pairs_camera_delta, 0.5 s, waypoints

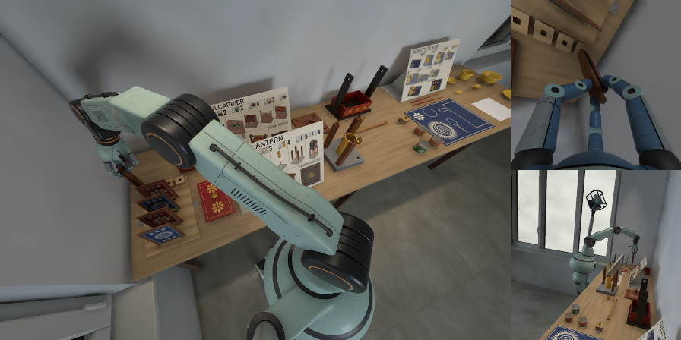R -495 -3 650, -28 61 74, -89 12 -43, 19, tips 0 -15 146, 18 9 151, -16 8 151. Base. Head -32 57. Camera 1550, 0 -54 -84

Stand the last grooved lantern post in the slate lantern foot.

position x=+2 y=-16 z=-23 rotation rx=+0.3 ry=+0.0 rz=+0.0 grip=-15 thumb thumb_x=+0 thumb_y=+5 thumb_z=-2 index index_x=-11 index_y=-4 index_z=-4 middle middle_x=+12 middle_y=-5 middle_z=-4 | base forward=+0 left=+0 turn_left=+0.0 | head pan=+0.1 tilt=-0.1
